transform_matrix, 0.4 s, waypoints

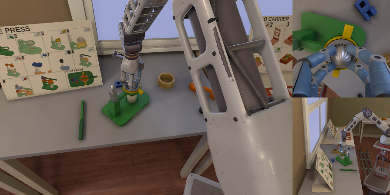R 582 -446 986, 0 0 -100, -7 -100 0, 18, tips 19 -17 146, 18 17 146, -18 17 146, -18 -18 146. Base. Camera 351 78 1565, 18 -62 -76, -93 -35 6
matrix: 0.997 -0.071 -0.002 0.582 -0.071 -0.997 0.002 -0.446 -0.002 -0.001 -1.000 0.986; gripper: 0.018; thumb: 0.019 -0.017 0.146; index: 0.018 0.017 0.146; middle: -0.018 0.017 0.146; ring: -0.018 -0.018 0.146
base: 0.000 0.000 0.000

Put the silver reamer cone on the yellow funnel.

matrix: 0.997 -0.071 -0.001 0.582 -0.071 -0.997 0.001 -0.446 -0.001 -0.001 -1.000 0.983; gripper: 0.021; thumb: 0.019 -0.018 0.146; index: 0.018 0.018 0.146; middle: -0.018 0.018 0.146; ring: -0.018 -0.019 0.146
